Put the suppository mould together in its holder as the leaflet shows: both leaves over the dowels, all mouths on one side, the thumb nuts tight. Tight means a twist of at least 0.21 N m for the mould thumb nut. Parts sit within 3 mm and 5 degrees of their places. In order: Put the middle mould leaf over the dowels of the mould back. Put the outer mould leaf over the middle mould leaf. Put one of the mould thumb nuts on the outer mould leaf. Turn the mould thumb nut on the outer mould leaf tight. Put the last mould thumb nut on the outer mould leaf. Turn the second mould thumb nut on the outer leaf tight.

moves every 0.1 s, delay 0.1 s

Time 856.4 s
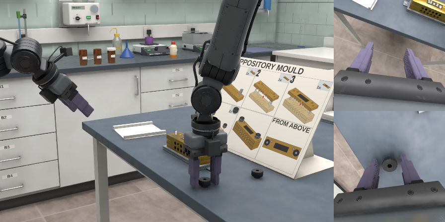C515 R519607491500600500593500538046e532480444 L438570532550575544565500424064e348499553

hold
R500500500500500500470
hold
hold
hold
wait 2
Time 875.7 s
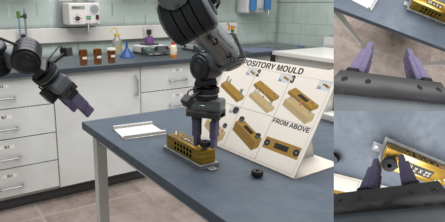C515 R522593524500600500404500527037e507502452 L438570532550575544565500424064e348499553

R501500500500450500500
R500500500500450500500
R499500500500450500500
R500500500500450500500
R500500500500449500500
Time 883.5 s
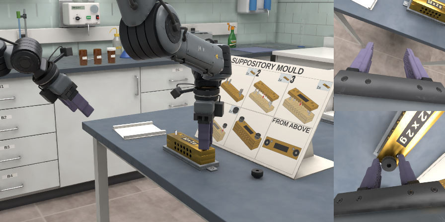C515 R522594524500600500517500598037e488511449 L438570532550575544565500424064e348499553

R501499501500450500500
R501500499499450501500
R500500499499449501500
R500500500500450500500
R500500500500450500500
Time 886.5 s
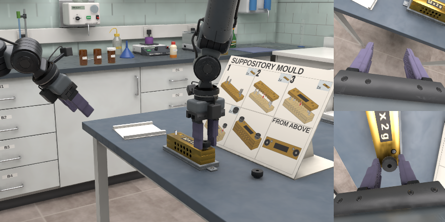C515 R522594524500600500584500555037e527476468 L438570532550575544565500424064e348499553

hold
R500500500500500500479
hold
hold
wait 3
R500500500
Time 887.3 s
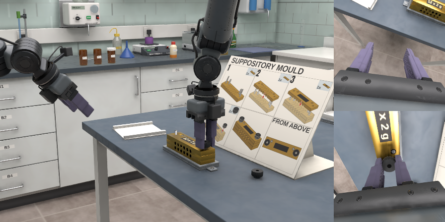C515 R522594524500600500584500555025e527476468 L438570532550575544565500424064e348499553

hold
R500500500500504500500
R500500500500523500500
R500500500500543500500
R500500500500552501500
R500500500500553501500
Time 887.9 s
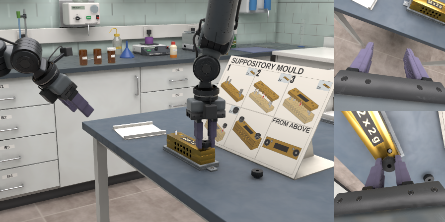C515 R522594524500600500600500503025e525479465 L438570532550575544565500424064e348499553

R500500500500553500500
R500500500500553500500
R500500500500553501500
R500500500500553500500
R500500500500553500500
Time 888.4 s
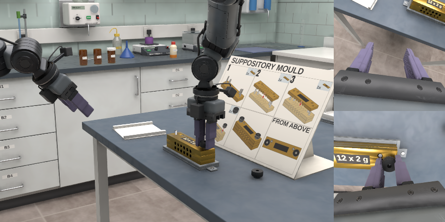C515 R522594524500600500554500416025e522486461 L438570532550575544565500424064e348499553

R500500500501553500500
R500500500501553500500
R500500500500553500500
R501500500500554500500
R501500500501553500500
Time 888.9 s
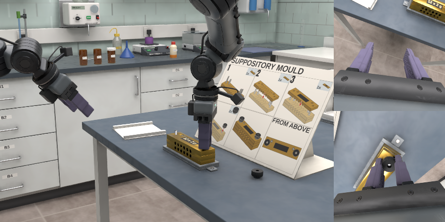C515 R522594524500600500455500411025e517492457 L438570532550575544565500424064e348499553

R501500500501553500500
R501500500500553500500
R500500500500553500500
R500500500500553500500
R500500500500553500500
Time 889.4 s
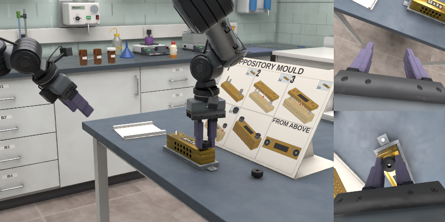C515 R522594524500600500400500492025e510499453 L438570532550575544565500424064e348499553

R500500500500553500500
R500500500500553500500
R500500500500553500500
R500500500500553500500
R500500500500553500500
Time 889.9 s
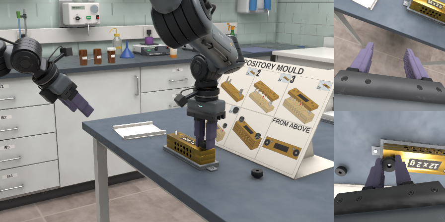C515 R522594524500600500434500575025e502505451 L438570532550575544565500424064e348499553

R500500500500553500500
R500500500500551500500e479510497
R500500500500541500500
R500500500500530500500
R500500500500526500500
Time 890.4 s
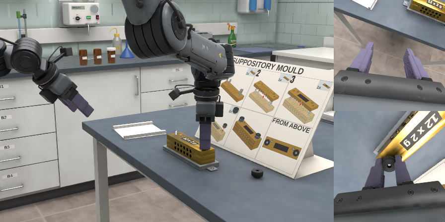C515 R522594524500600500523500597025e489511449 L438570532550575544565500424064e348499553

R500500500500526500500
R500500500500526500500
R500500500500526500500
R500500500500526500500
R500500500500524500500
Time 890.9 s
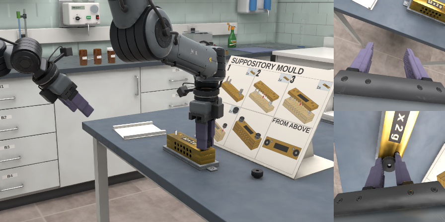C515 R522594524500600500566500575025e483513449 L438570532550575544565500424064e348499553

R500500500500516500500
hold
hold
R500500500500502500521
hold
hold
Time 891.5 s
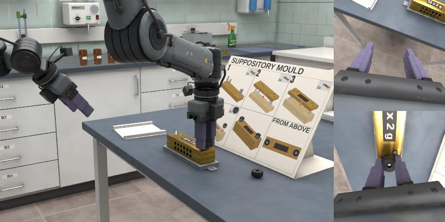C515 R522594524500600500575500566025e481513449 L438570532550575544565500424064e348499553

hold
hold
hold
R500497500
R500485500500498500500
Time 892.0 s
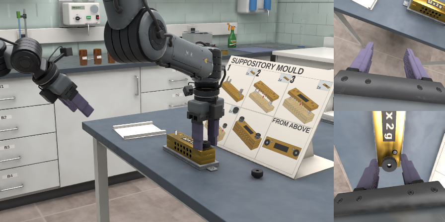C515 R522594524500600500576500565046e481513449 L438570532550575544565500424064e348499553

R501475500500492500500
R502478499500476500500e502499501
R504485498500460500500e510497503
R507490496500453500500e514496504
R508493495499451500500
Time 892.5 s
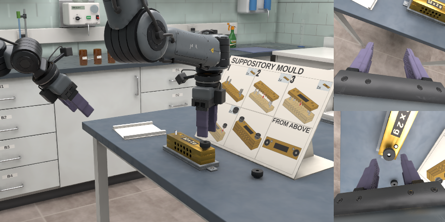C515 R523583523500600501531499595046e483513449 L438570532550575544565500424064e348499553

R509496494499451500500
R511498494500451501500
R511500494500452501500
R510501494500452500500
R510502494499452500500
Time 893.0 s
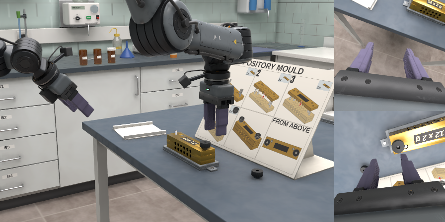C515 R529582520500600501441500580046e496508448 L438570532550575544565500424064e348499553

R510503494499452500500
R511503494500452501500
R510504493500452501500
R510504494500452500500
R510504494500451500500
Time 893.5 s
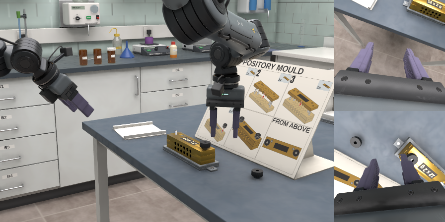C515 R534584516500600500400500500046e510501446 L438570532550575544565500424064e348499553

R510503494500451500500
R510503494500452500500
R510504494500452500500
R510504494500451500500
R510503494500451500500
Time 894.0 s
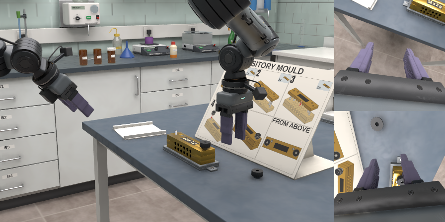C515 R540587513500600500442500419046e520493445 L438570532550575544565500424064e348499553

R510503494500452500500
R510504494500452500500
R510504494500451501500
R510503494500451500500
R510504494500452500500
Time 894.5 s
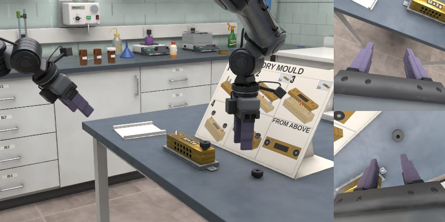C515 R545588510500600500523500403046e525488446 L438570532550575544565500424064e348499553

R509504494500452500500
R510503495501451500500
R510504494500451500500
R510504493500451500500
R510503494500451500500
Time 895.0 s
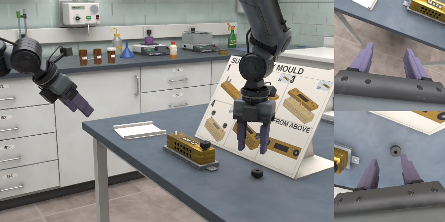C515 R551591506500600500592500461046e530482447 L438570532550575544565500424064e348499553

R510503494500455500500
R506502497500473500500
R502501499500491500500
hold
hold
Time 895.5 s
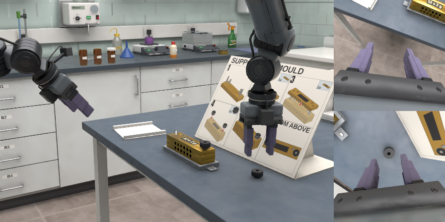C515 R554592504500600500599500514046e532479449 L438570532550575544565500424064e348499553

R499518500
R499535500
R497534501
R499525500
R501513500
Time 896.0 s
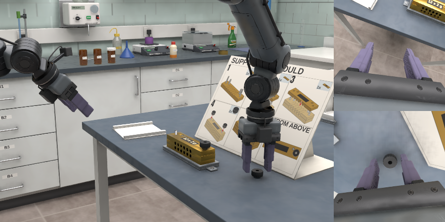C515 R554605504500600500599500513046e523485459 L438570532550575544566500424064e348499553

R500504500
R501500500
hold
R500500500500500500470
hold
hold
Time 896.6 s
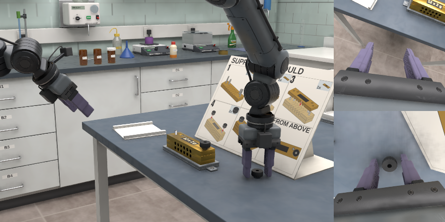C515 R554606504500600500599500513046e523486460 L438570532550575544565500424064e348499553

hold
hold
hold
R500497500
R500483500500497500500
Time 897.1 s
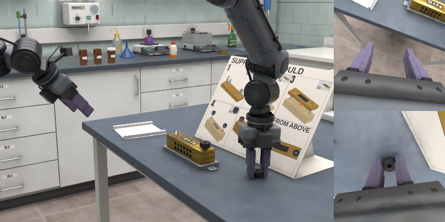C515 R554606504500600500599500513026e522486460 L438570532550575544565500424064e348499553

R501467500500494500500
R499457502500491500500
R494456506500488501500
R484464516500486501500
R475475525500486500500
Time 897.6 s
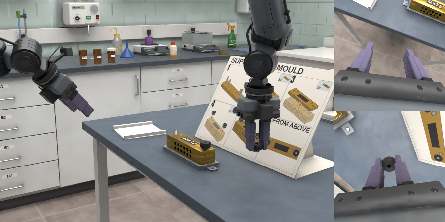C515 R552587506500600500596500529026e533476448 L438570532550575543565500424064e348499553

R468486532500487500500e495502518
R467494534499487500500
R466499534499486500500
R466500534500486500500
R466500534500487500500
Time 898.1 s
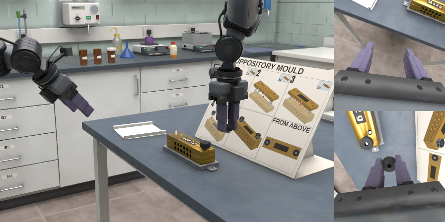C515 R534581524500600500584500554026e531476458 L438570532550575544565500424064e348499553

R466500534500487500500
R466500535500487500500
R467500535500487500500
R466500535501486500500
R467500534501487500500
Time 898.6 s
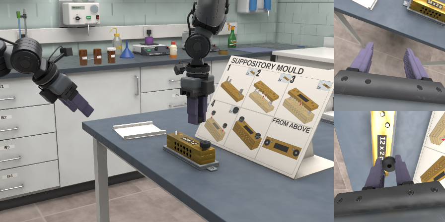C515 R513581546500600500566500575026e517477481 L438570532550575544566500424064e348499553

R469501531500488500500
R473500527500489500500
R484499516
R496500504500498500500
R501500499
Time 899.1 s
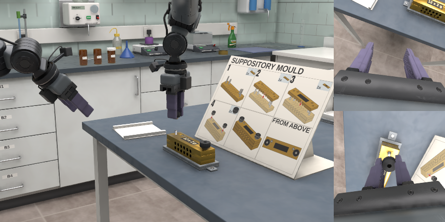C515 R502581557500600500554500584026e505476493 L438570532550575544565500424064e348499553

hold
R500502501
R500513500
R500522499
R500519499
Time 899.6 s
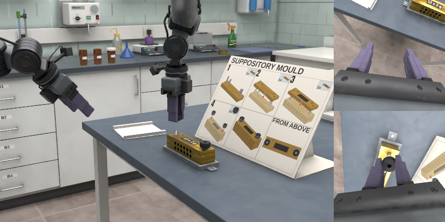C515 R503585557500600500553500585026e503477494 L438570532550575544565500424064e348499553

R501510500
R501504500
hold
hold
hold
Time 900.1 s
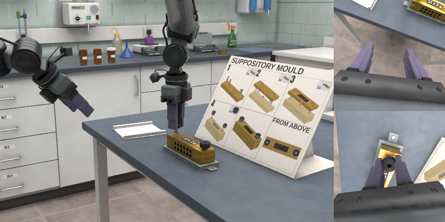C515 R503590557500600500553500585026e497479495 L438570532550575544565500424064e348499553

hold
R500502500
R500504500
R500506500
R500506500
R499505500
R500504500
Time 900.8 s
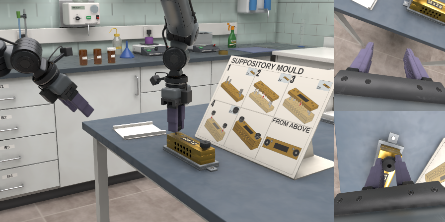C515 R503592557500600500553500585026e493479497 L438570532550575544565500424064e348499553

R500500500
hold
hold
hold
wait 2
R500500500500504500500
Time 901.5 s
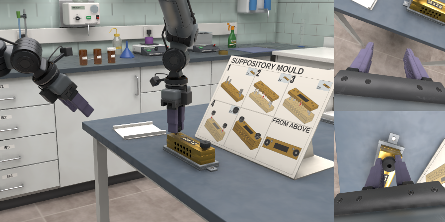C515 R503592556500600500553500585026e493479497 L438570532550575544565500424064e348499553

R500500501500523500500
R500500501500543500500
R500500501500551500500
R500500500500553500500
R500500500500553500500
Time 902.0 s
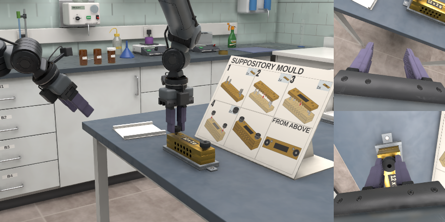C515 R503592556500600500590500544026e493480497 L438570532550575544565500424064e348499553

R500500500500553500500
R500500500500553500500
R500500501500553500500
R500500501500553500500
R500500501500552500500
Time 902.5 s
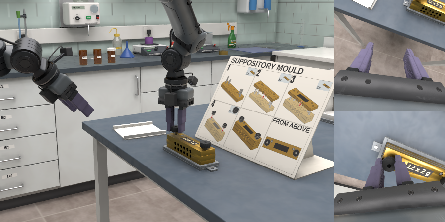C515 R503592556500600500578500437025e495484492 L438570532550575543565500424064e348499553

R500500501500553500500
R500500501500553500500
R500500501500553500500
R500500501500553500500
R500500501500553500500
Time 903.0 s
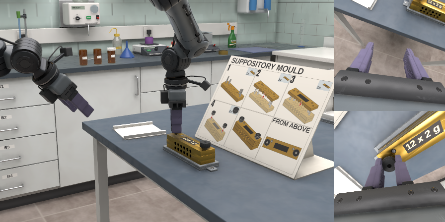C515 R503593556500600500487500401025e495489487 L438570532550575543565500424064e348499553

R500500501501553500500
R500500501501552500500e493516485
R500500501501553500500
R500500501501553500500
R500500501501552500500
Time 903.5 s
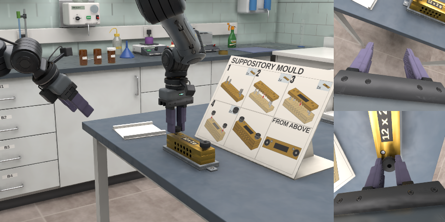C515 R503593556500600500413500451025e491496482 L438570532550575543565500424064e348499553

R500500501501552500500
R500500501500553500500
R500500501500553500500
R500500501501552500500
R500500501501552500500
